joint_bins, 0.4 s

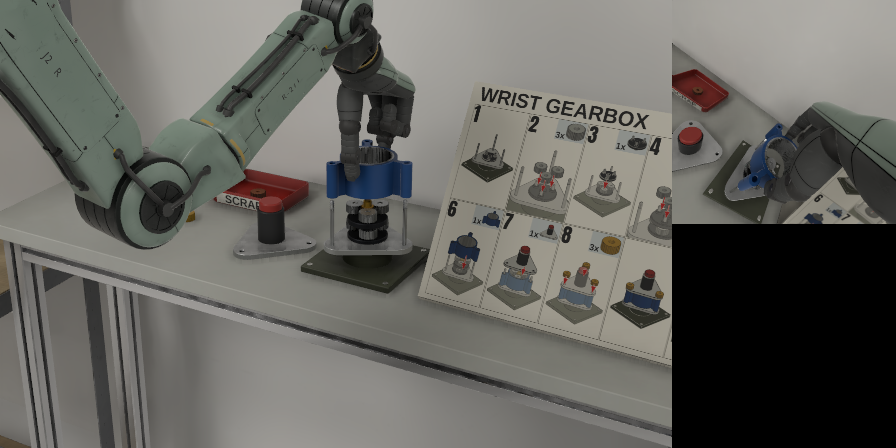R joints 2 23 99 9 -85 -13, 701 25 163, 0 0 -100, 98 22 0, 48, tips 19 10 149, 20 102 150, 8 54 76, -14 52 68. Torso joints 693. Camera -399 -909 708, 68 61 -41, 67 -74 0

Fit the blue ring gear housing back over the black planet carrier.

129 125 126 129 134 125 73 128 128 128 128 128 128 128 128 128 128 128 128 128
